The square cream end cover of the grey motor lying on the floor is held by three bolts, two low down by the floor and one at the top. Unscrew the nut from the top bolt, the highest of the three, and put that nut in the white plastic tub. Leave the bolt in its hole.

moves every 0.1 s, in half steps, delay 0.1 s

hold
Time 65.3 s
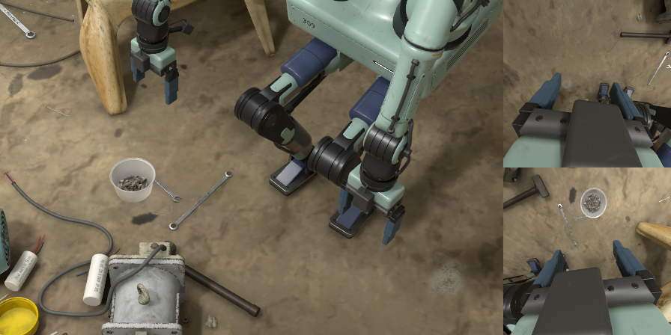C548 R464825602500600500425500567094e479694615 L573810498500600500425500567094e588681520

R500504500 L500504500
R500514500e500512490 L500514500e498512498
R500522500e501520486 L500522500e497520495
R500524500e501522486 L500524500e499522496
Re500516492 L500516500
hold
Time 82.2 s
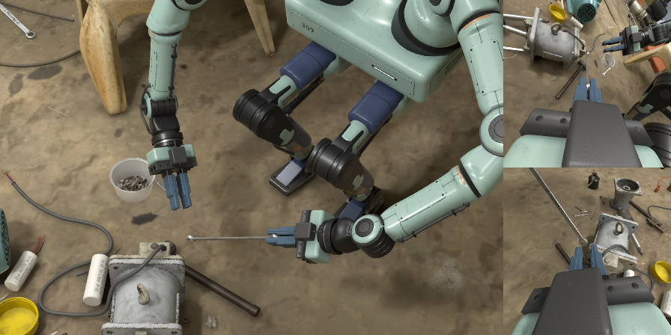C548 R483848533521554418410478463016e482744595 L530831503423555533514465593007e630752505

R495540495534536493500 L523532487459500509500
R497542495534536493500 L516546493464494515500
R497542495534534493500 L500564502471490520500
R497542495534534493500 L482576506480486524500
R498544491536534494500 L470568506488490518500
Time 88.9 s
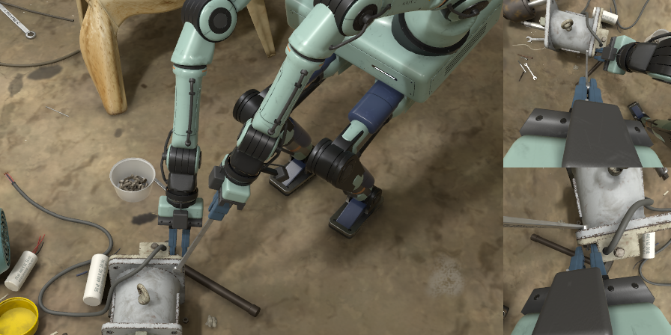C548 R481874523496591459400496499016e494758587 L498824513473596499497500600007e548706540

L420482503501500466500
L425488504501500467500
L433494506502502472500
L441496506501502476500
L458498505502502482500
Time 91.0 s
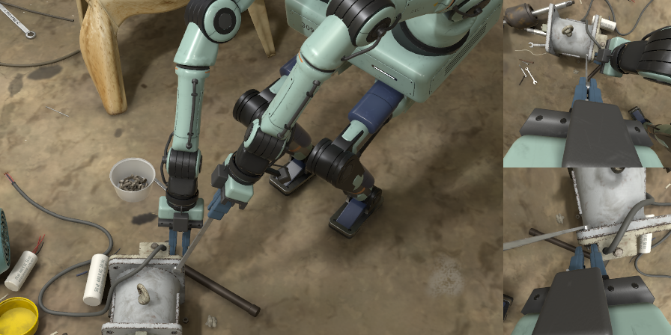C548 R481872523496596472400495498016e497757583 L503826514458591497497502600008e567709518

R498498500510500502500 L557536502505502532500e680624388
R498498500510500502500 L557540502504502536500e684640416
L561548503505502542500
L565558502504502546500
R498498500502500500500 L565566502503502550500
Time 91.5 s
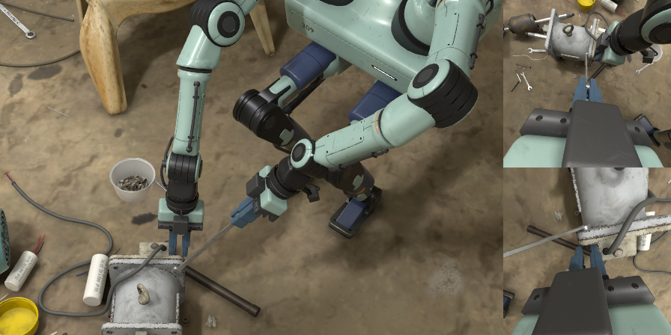C548 R481872523495598479400495498016e499758582 L514833514437577497497501600008e605738501

L563572504503502552500
L557574502501502549500
L551574503502502546500
R497502497 L542568503500502537500
R495504497 L534560505502502529500
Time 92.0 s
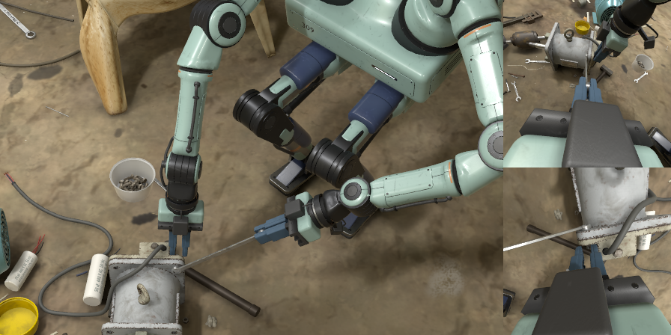C548 R481872523496598479400495498016e499758582 L525846514414550498497500600007e640778522

R495508497 L523544507
R495512497
R495518497 L509518506502502500500
R497518497
R497514497
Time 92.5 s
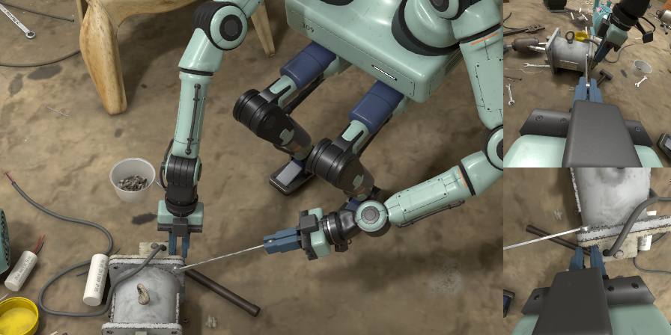C548 R481873522496598480400495498015e500761583 L528851514409540497497500600007e643788534

hold
hold
hold
hold
L495490505503502486500
L485474505503502476500
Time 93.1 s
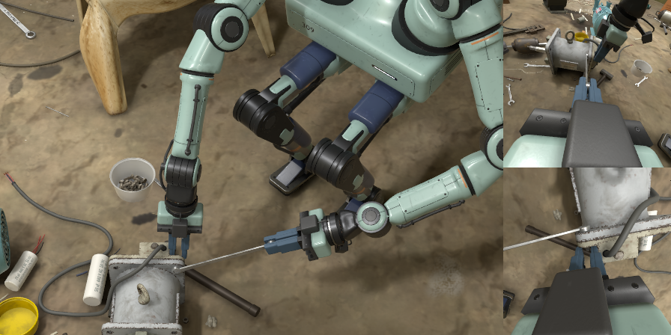C548 R481874522496598480400495498015e500762583 L528851514409541497497500600007e643787533

L472454504503502466500
L464446504505504460500
R497512497 L460442504505504460500
L456444503504504462500e362334400
L457450501503504466500
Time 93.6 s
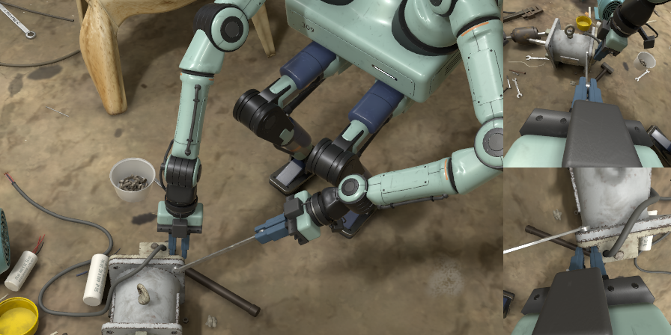C548 R481874522496598480400495498015e500762583 L522841514423564497496500600007e624757505

R498514498 L457454501503504468500
L456458503503504470500
L454460502504502472500
L452462502504502472500
L450464503504502472500
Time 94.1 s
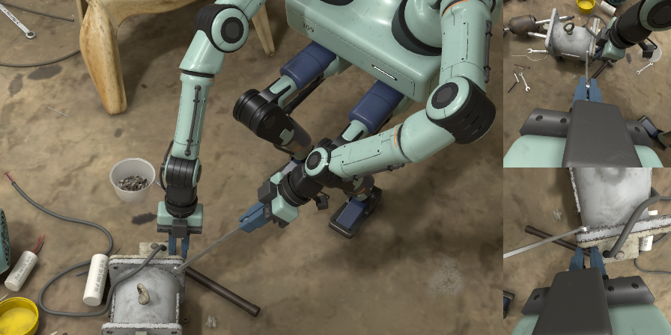C548 R481874522496598479400495498015e501763583 L514833514440580497497501600007e596729502

L448466503504502472500
L448468503504502474500
L459474501504502482500
hold
hold
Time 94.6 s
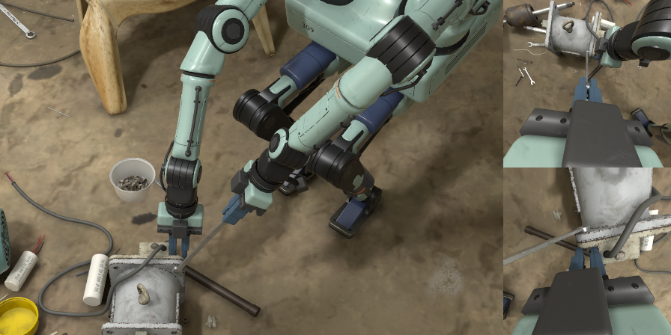C548 R481875522496598480400495499015e501763583 L506828514455589498497501600007e571711514

hold
hold
hold
R497508497500498502485
hold
